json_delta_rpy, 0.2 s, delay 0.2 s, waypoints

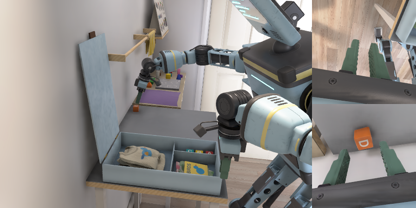R 566 -566 74, 25 -5 -97, 19 98 0, 51. L 375 270 179, 0 0 -100, -27 -96 0, 18. Base. Camera 663 890 648, -13 -92 -38, -99 12 4

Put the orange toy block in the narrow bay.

{"right": {"position": {"x": 5.0, "y": -0.6, "z": -30.0}}, "left": {"position": {"x": -0.1, "y": -0.3, "z": -0.2}, "rotation": {"roll": -0.1, "pitch": 0.1, "yaw": 0.0}}, "base": {"forward": 0.2, "left": 0.0, "turn_left": 0.0}}
